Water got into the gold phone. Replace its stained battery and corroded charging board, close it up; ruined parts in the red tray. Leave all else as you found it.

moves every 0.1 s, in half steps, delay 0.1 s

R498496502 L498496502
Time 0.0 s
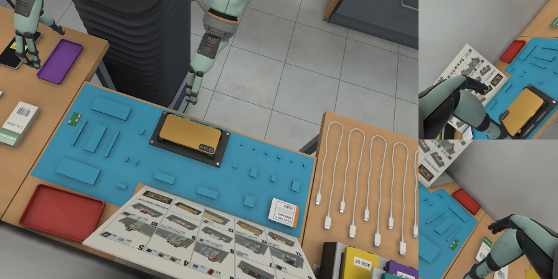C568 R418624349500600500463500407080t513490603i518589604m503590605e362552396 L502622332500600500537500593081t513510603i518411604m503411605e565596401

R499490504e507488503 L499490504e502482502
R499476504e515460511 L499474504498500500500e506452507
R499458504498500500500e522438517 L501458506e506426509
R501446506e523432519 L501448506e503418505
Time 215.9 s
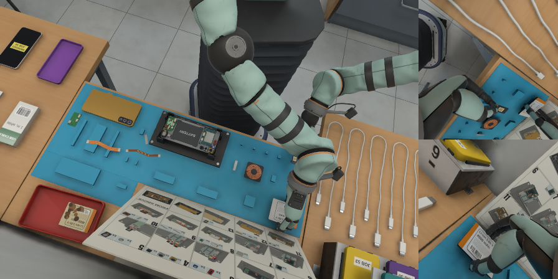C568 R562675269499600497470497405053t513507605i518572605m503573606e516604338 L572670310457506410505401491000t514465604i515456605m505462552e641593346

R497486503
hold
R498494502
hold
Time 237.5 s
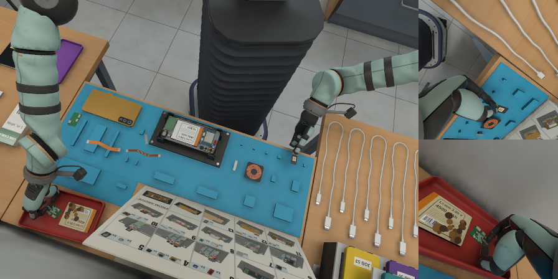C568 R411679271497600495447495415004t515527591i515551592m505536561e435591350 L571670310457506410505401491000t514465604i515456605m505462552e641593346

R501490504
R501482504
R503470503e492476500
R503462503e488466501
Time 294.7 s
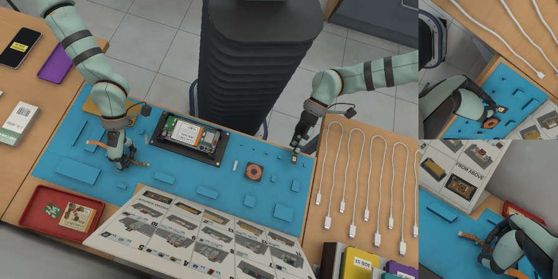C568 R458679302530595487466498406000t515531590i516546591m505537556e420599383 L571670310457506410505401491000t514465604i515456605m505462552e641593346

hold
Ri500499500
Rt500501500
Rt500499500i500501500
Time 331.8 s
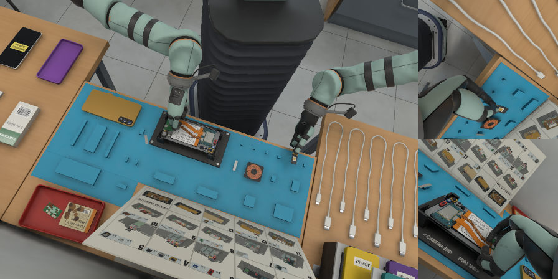C568 R491670329510599491462496408003t514528590i515551591m506536562e432621392 L572670310457506410505401491000t514465604i515456605m505462552e641593346

R511498495500506500500
R513496495502508502500
R515496495502508502500t500503501i501495500
R515498495500508500500t500503501
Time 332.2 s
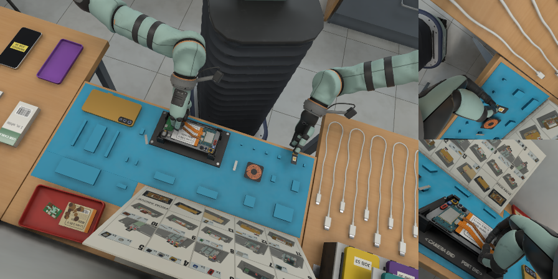C568 R493670328509599492458496409000t514532590i515547592m506536562e435625392 L572670310457506410505401491000t514465604i515456605m505462552e641593346

R513498495500508500500e520516489
R513496495502508502500t500500499i500499499
R513496495502508502500t500502498i500497498m499500499
R507498496500504500500m500500498
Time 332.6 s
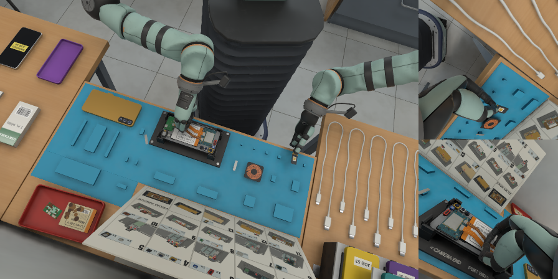C568 R497670326508599493452497412000t514534591i516544592m506536562e442630390 L572670310457506410505401491000t514465604i515456605m505462552e641593346

hold
Rm500500498
Rt501502499m500500498
hold
R500500502m500501498
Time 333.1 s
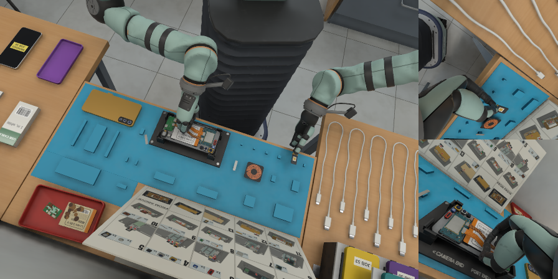C568 R497670325508599492451497413000t514534590i516543591m506536559e442630390 L572670310457506410505401491000t514465604i515456605m505462552e641593346

R500502502
R500504502
R500506502
R500506502
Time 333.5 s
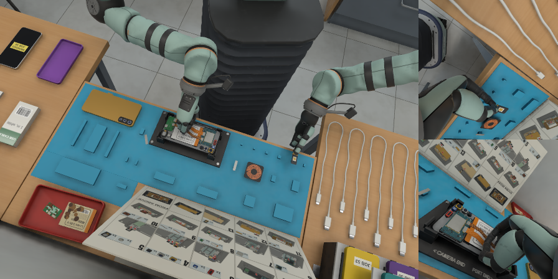C568 R497671325508599492451497413000t515534590i516543591m506537557e442630390 L572670310457506410505401491000t514465604i515456605m505462552e641593346

R500508502t501506498i501494497
R500510502t502513493i503487492
R500512502t503520487i504482486m500500499
Rt504520486i505481485m500500498
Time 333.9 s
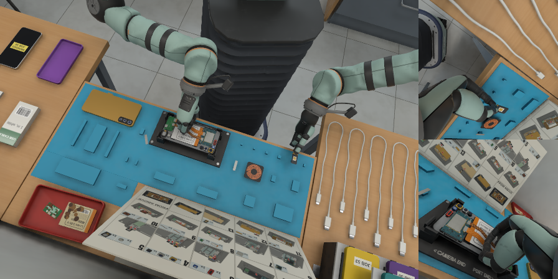C568 R497672326508599492451497413000t515535589i516542590m506537557e442630390 L572670310457506410505401491000t514465604i515456605m505462552e641593346

Rm500500498
R498502500m500500498
R498492500m500500498
R498484502m500500498
R500478502t504520485m500501498
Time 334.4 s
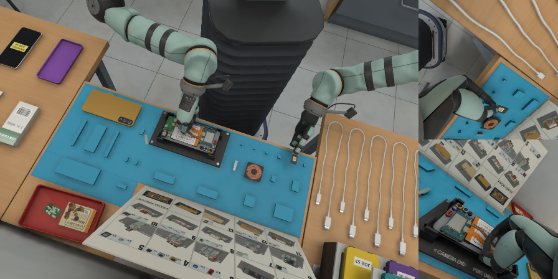C568 R497671325508599492451497413000t515535590i516542591m506537554e442630390 L572670310457506410505401491000t514465604i515456605m505462552e641593346

R501484504
hold
hold
Rt504521485
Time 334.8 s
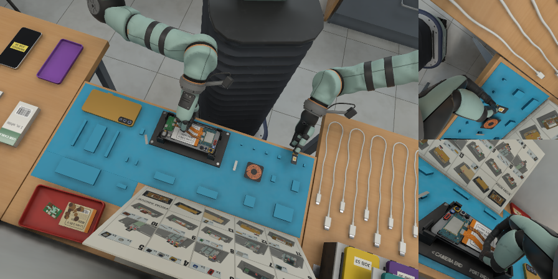C568 R497669326508599492451497413000t515535590i516542591m506538553e442631391 L572670310457506410505401491000t514465604i515456605m505462552e641593346

R502496500t504520485
R507488496500498502500t503516488i504486488m500500498
R512478491500496502500t502511492i503490492e510502481
R517480486503492503500t501507495i502494495e510500471
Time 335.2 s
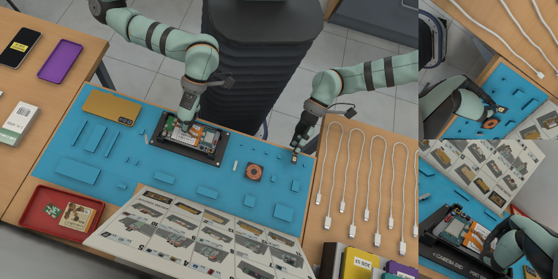C568 R499667324508599493452497412000t515535590i516542591m506538551e443631389 L572670310457506410505401491000t514465604i515456605m505462552e641593346

R521486483505486505500t500502498i501499498m500501498
R524488480506482507500t500500499i501501500m500500501
R526488478506480509500t500499499m500499503
R521490483506482507500m500498505
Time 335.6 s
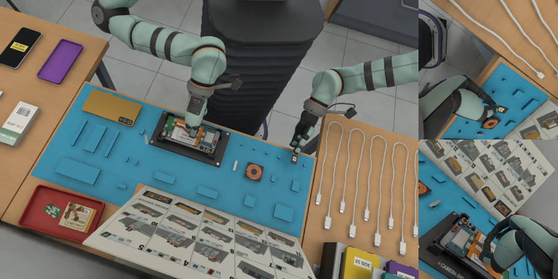C568 R504664320503600498464499407000t514534590i517544591m506538551e447631381 L572670310457506410505401491000t514465604i515456605m505462552e641593346

R516492488503486505500m500499504
Rt501504498i500496498m500499504
R502496500t502512493i502489492
Rt504518487i504484486m499500500
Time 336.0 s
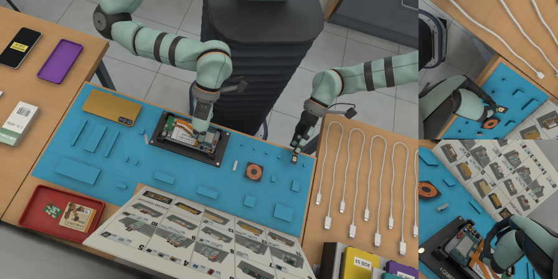C568 R506664318500600500470500405000t514534589i517542590m506536557e448631378 L572670310457506410505401491000t514465604i515456605m505462552e641593346

Rt503515490i503487489m500500497
Rt502510493i503491493m500500498
Rt502507497i502495500
Rt501496509i498512513m500500502
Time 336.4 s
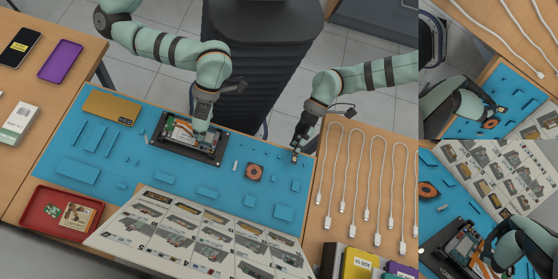C568 R506664318500600500470500405000t514535589i517542591m506537554e448631378 L572670310457506410505401491000t514465604i515456605m505462552e641593346

Rt497471516i496537516m500500505
Rt495458513i496545510m500501506
Rt498461505i497533499m500500505
Rt501475498i499516496m500500504
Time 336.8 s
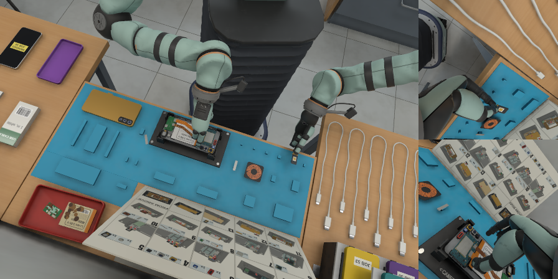C568 R505664318500600500470500405049t511499605i514584605m506537560e448631378 L572670310457506410505401491000t514465604i515456605m505462552e641593346

Rt502489497
hold
Rt500499500
hold
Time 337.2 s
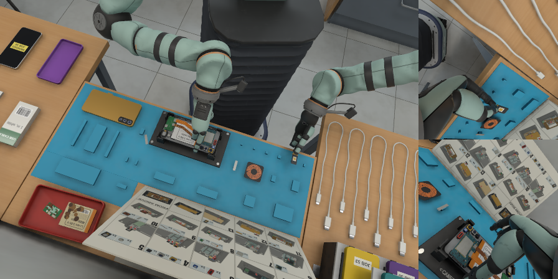C568 R505664318500600500470500405063t513488603i513590603m506537563e448631378 L572670310457506410505401491000t514465604i515456605m505462552e641593346

Rt500502501i500498501
R510496498t500512502i499488502
R522496489i499482502
R538498479t500512501
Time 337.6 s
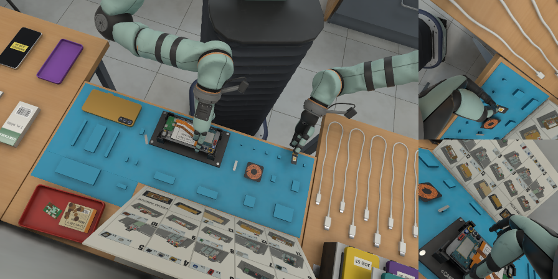C568 R508664317500600500470500405048t513497605i513579605m506537563e450632376 L572670310457506410505401491000t514465604i515456605m505462552e641593346

R555496471t500511500i500489500e553512461
R566494465t500510500i500489500e563510453
R573496461t500511500i500495500e571506451
R577496458t500509500i500495500e575502452
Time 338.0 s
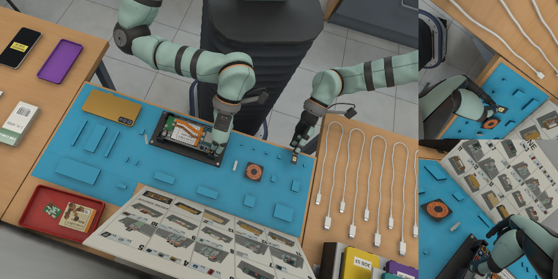C568 R522664309500600500470500405029t513509605i513566605m506537563e464634367 L572670310457506410505401491000t514465604i515456605m505462552e641593346

R577494458t500503499i501495499m500500499e575494452
R573496461t501515497i502481496m500500498e569488454
R568498464t500501500i500499500m499500500e562484457
R551510472t500509499i500494499m499500500e546484469
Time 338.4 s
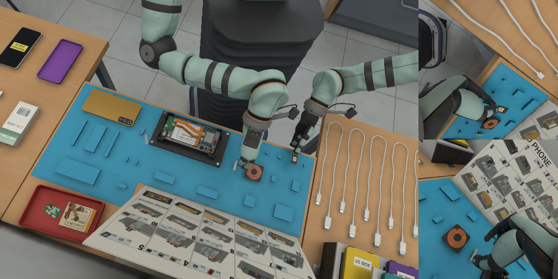C568 R538664299500600500470500405013t513520603i514554604m505537561e480632357 L572670310457506410505401491000t514465604i515456605m505462552e641593346

R533528482t499495501i499509502m500500501e528488479
R518534490e513492487
R507534496e505496495
R500522500t500498500e500498498
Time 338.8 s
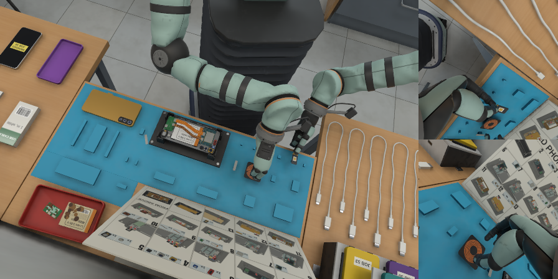C568 R544671296500600500470500405021t512516604i513562606m505537562e484630355 L572670310457506410505401491000t514465604i515456605m505462552e641593346

R498508502
hold
hold
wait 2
R497496503
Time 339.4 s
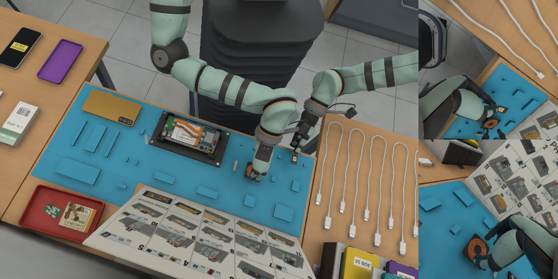C568 R544673296500600499470500405021t512516604i513563606m505537562e484630355 L572670310457506410505401491000t514465604i515456605m505462552e641593346

hold
hold
R498500500
R498506500500502502500
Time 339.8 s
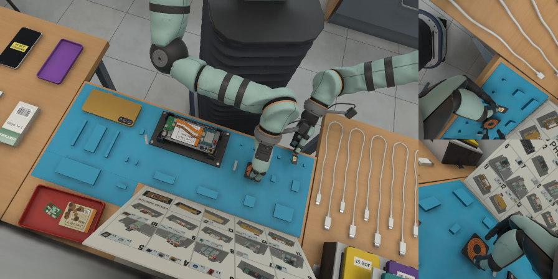C568 R543673296500600499470500405021t512516604i513563606m505537562e484630355 L572670310457506410505401491000t514465604i515456605m505462552e641593346

R498512500
R498510502
R498506502
hold
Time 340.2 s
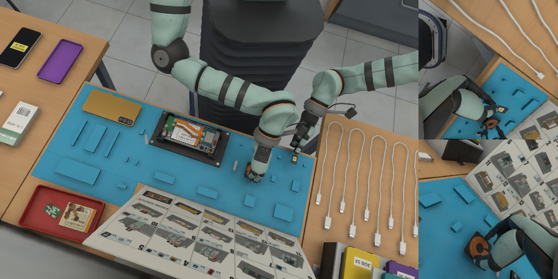C568 R543675296499600500469500405021t512516604i513563606m505537562e484631355 L572670310457506410505401491000t514465604i515456605m505462552e641593346

hold
Rt500503500i500496500
Ri500496499
R500500502t501507499i501492498m500500498
Rt501512498i501489498m500500497
R498498502i501488498
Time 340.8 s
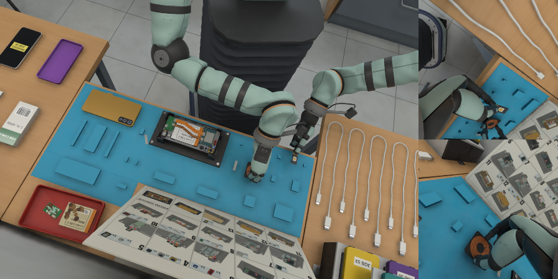C568 R543675296499600500469499405020t512516604i513562605m505537561e484631355 L572670310457506410505401491000t514465604i515456605m505462552e641593346

Rm500500497
Rm500500497
hold
Rm500500497
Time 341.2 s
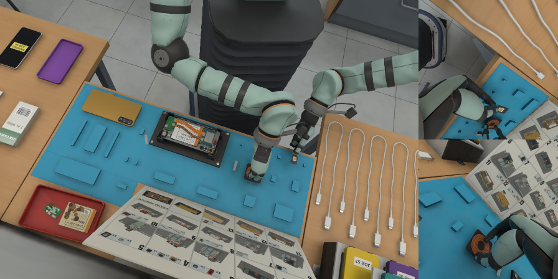C568 R543675296499600500469499405008t513524603i513553604m505537557e484631355 L572670310457506410505401491000t514465604i515456605m505462552e641593346

hold
Rt499493502i499508502m500500502
Rt499491502
Rt499489502i499508502
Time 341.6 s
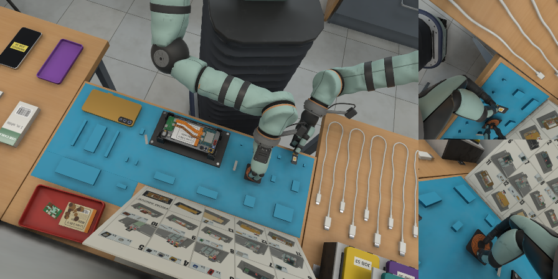C568 R543675296499600500469500405008t513524604i513554605m505536557e484631355 L572670310457506410505401491000t514465604i515456605m505462552e641593346

Rt499491501i499506501m500500502
Rt500494501m500500502
R498498500i499505501
Rt501500500m500500502
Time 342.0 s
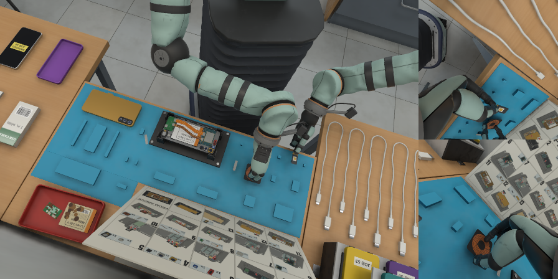C568 R543675296499600500469499405019t512515605i513559605m505536560e484631355 L572670310457506410505401491000t514465604i515456605m505462552e641593346

Rt501503500m500500502
Rt500504500
Rt500504500i500501500m500500502
Rt500504499i500500499
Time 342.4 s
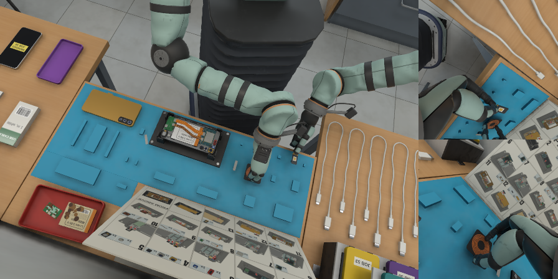C568 R543675296499600500469499405019t513517605i512561606m506536562e484631355 L572670310457506410505401491000t514465604i515456605m505462552e641593346

R500498502t500504499
R500496502t500504499i500499499
R500494502i500498500
R498492502t500501500
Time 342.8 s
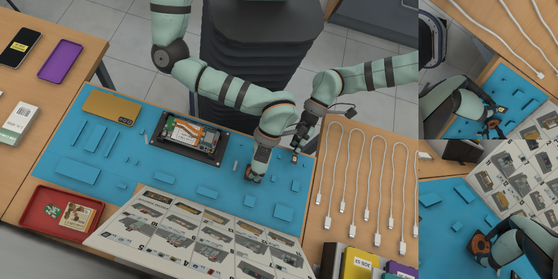C568 R543675296499600500469500405015t513521604i512560605m506536563e484631355 L572670310457506410505401491000t514465604i515456605m505462552e641593346

R498490502t500499500i500498500
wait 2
Rt500498500i500501500
R500496502t500495500i500504500
R498494502t500496500
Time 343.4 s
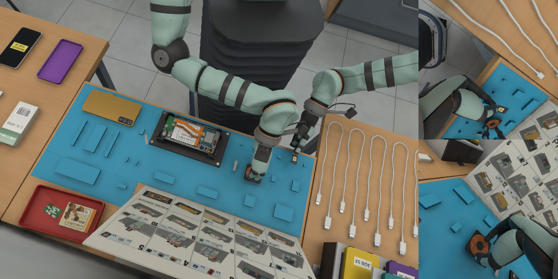C568 R543674296499600500469500405015t513520604i512559605m506536563e484631355 L572670310457506410505401491000t514465604i515456605m505462552e641593346

R498494502
hold
hold
R500498500498498498500
R500500498498496498500
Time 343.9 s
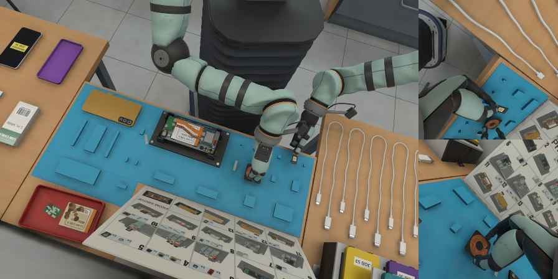C568 R543674297499600500469499405021t512516604i512563605m506536563e484631355 L572670310457506410505401491000t514465604i515456605m505462552e641593346

R499502496498496500500
R500502498498496500500
R500502498498496498500
R498502498498496498500
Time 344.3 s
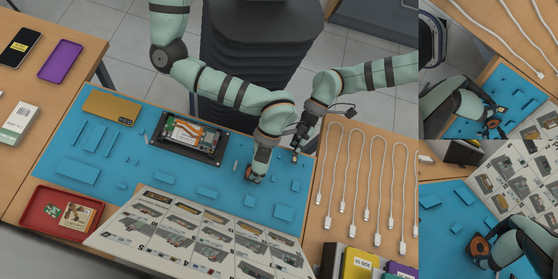C568 R543675296500600498472498404021t512516604i512563605m506536563e483630354 L572670310457506410505401491000t514465604i515456605m505462552e641593346

R498502498
R498502500
hold
hold
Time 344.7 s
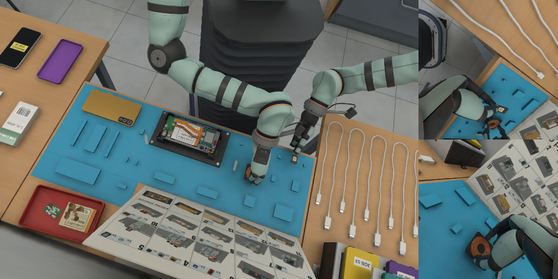C568 R543676295500600497474497404021t512516604i512563605m506536563e483630354 L572670310457506410505401491000t514465604i515456605m505462552e641593346

hold
R498500502502500500500
hold
Rt500499501
hold
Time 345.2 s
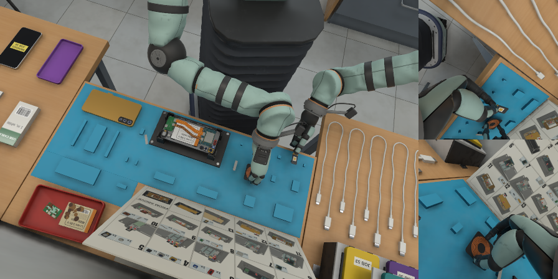C568 R543676295501600498474498404020t513517604i512563605m506536563e483630354 L572670310457506410505401491000t514465604i515456605m505462552e641593346

R500500500502500500500
Rt500498500
R498500502t501498500
hold
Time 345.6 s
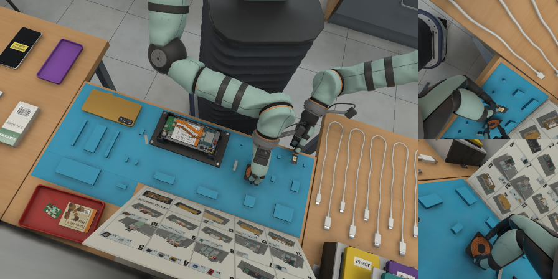C568 R543676295501600499474499404021t512516605i512563605m506536563e483630354 L572670310457506410505401491000t514465604i515456605m505462552e641593346

hold
Rt500502500i500498500
hold
Rt501507499i501494499m500500498
Rm500500497
hold
Rm500500497
Rm500500497
hold
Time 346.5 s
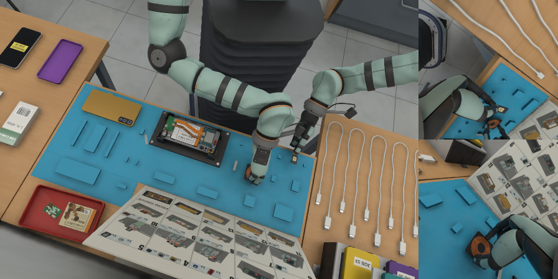C568 R543676295501600499474499404019t513517604i513562605m506536559e483630354 L572670310457506410505401491000t514465604i515456605m505462552e641593346

Rm500500497
hold
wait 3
R500498502
R500496502
